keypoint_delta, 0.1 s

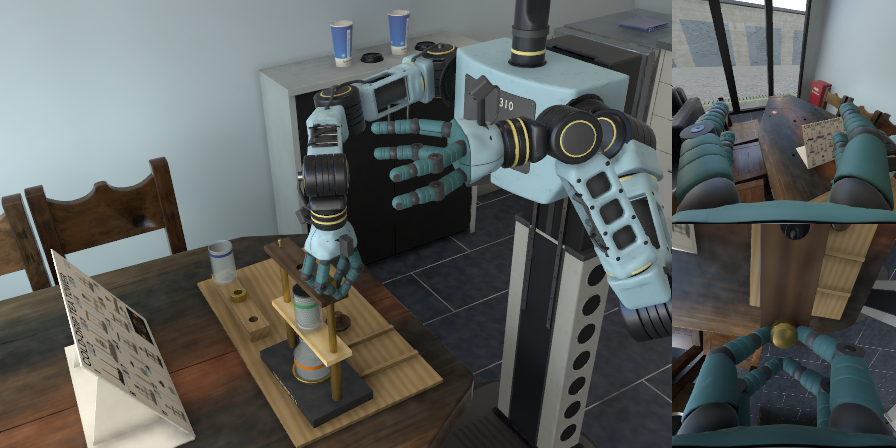R -42 675 915, 0 100 0, 79 0 61, 21, tips 18 -18 131, 19 19 131, -19 5 126, -19 -7 127. L 49 347 722, -99 7 -11, -11 -2 99, 112, tips 19 66 131, 19 -66 131, -19 -66 131, -19 66 131. Base. Camera 992, -3 51 86, 100 6 0

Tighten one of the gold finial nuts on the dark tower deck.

R489500497504499525492500473t500515494i500479492m500493496r500507497 L500500500500500501500500501i500500500 B500500500
